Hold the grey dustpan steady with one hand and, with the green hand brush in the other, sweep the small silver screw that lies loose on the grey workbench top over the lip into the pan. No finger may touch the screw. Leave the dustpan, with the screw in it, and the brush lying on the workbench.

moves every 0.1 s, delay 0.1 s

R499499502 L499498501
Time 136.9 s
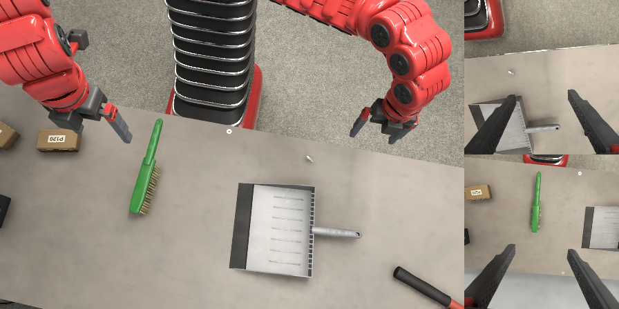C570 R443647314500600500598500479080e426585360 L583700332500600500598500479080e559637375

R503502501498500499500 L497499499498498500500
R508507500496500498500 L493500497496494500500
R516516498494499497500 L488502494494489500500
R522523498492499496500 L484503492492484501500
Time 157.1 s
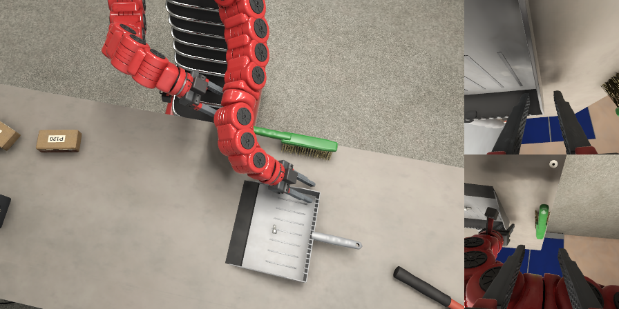C570 R502714359580558483521500598051e430699410 L555749311574565482524500597037e509693372

L470463507
L466456510
L464453510
L468459510501499499500e490474496
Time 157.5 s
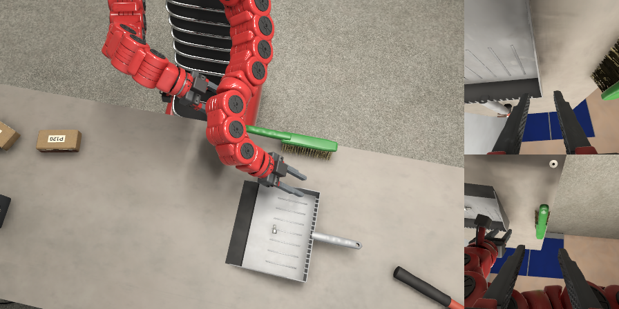C570 R502714359580558483521500598051e430699410 L546738314574565481525500597037e509691374

L476469507e494464493
L482476505e496462492
L488482502e496474494
Le496488498
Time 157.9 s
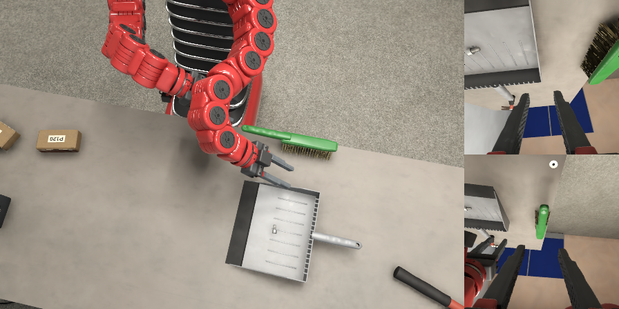C570 R501714359580557483521500598051e429699410 L537726316574564481525499597037e507680373

Re499501499 L498497501500500500500
Le499499499
hold
hold
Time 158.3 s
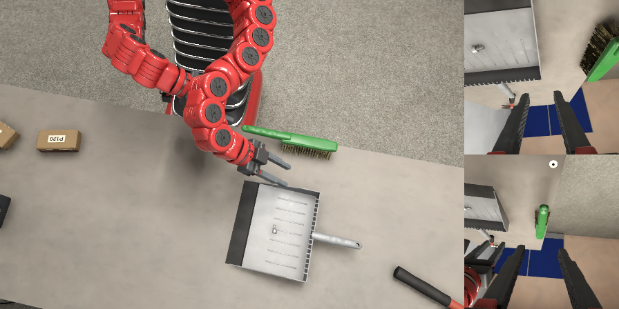C570 R501714359580558483521500598051e429699410 L535725316574564481525499597037e506678373

hold
L500498501
hold
hold
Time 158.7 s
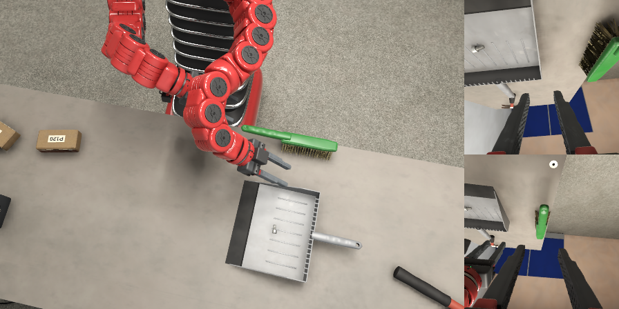C570 R501714359580558483521500598051e429699410 L535724316574564482525499597037e506677373

hold
hold
hold
hold
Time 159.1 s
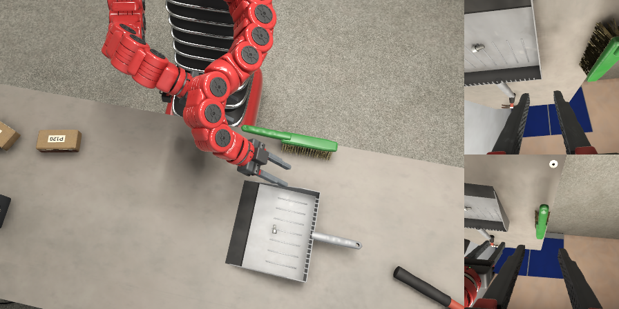C570 R502714359580558483521500598051e429699410 L535724316574564482525499597037e506677373

done
